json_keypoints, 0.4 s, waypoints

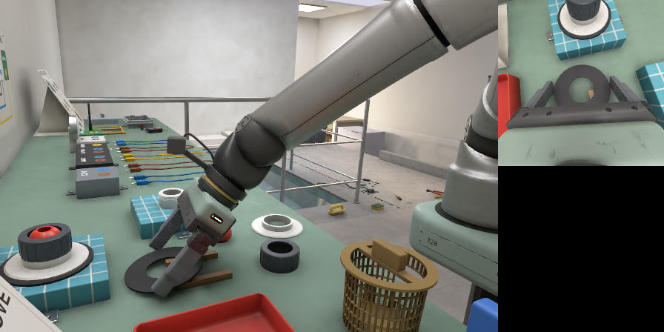R 629 -83 21, 64 -9 -77, -14 -99 0, 110. Camera 711 369 283, -41 -87 -26, -91 42 3
{"arm": {"points": [552.9, -72.5, 112.9, 638.4, -18.5, 21.2, 620.1, -147.3, 20.7]}}

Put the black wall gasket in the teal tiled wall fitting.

{"arm": {"points": [552.6, -73.0, 115.6, 637.6, -22.0, 23.8, 620.2, -144.8, 23.2]}}
